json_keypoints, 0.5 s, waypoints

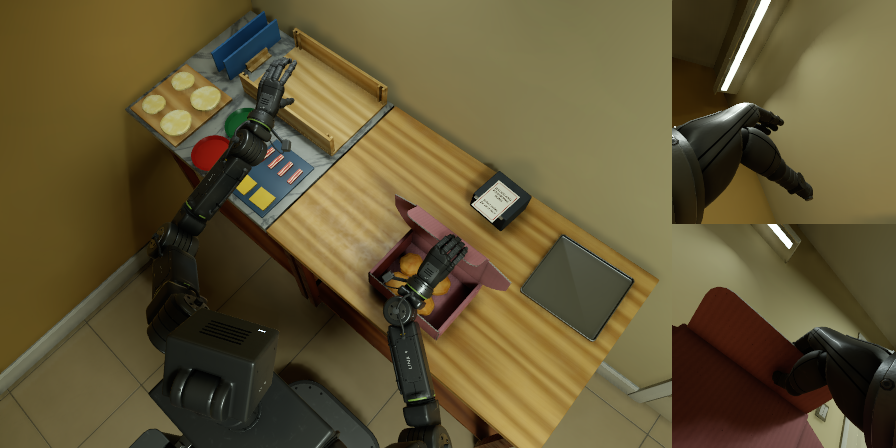R 614 -30 267, 96 -1 -27, 27 -1 96, 0, tips 14 34 102, 17 47 104, 3 46 105, -10 47 102, -24 56 92. L 641 495 402, 88 24 -41, -38 -16 -91, 81, tips 13 10 103, 18 -89 104, 3 -90 105, -11 -90 102, -24 -88 86. Base. Camera 122 -218 1382, 28 34 -90, 67 -74 -7
{"right": {"points": [498.2, -27.7, 300.0, 610.9, -29.4, 257.5, 616.3, -29.6, 276.9], "thumb": [14.1, 34.1, 102.4], "index": [17.3, 47.2, 104.3], "middle": [3.2, 46.4, 104.8], "ring": [-10.1, 47.2, 102.1], "little": [-24.0, 55.9, 91.7]}, "left": {"points": [534.9, 466.1, 451.3, 621.7, 486.4, 356.5, 659.7, 502.9, 448.1], "thumb": [12.7, 10.3, 103.3], "index": [17.7, -89.0, 104.3], "middle": [3.3, -89.5, 105.2], "ring": [-10.5, -90.1, 102.1], "little": [-23.6, -87.9, 85.7]}, "base": [0.0, 0.0, 0.000]}

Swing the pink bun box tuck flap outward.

{"right": {"points": [484.2, -27.3, 231.3, 603.8, -28.4, 217.2, 604.5, -28.4, 237.2], "thumb": [14.0, 35.1, 101.3], "index": [17.2, 48.0, 104.8], "middle": [2.7, 47.3, 105.2], "ring": [-10.1, 48.5, 102.3], "little": [-23.8, 55.9, 91.7]}, "left": {"points": [535.5, 465.9, 451.5, 622.1, 486.3, 356.5, 660.3, 502.7, 448.1]}}
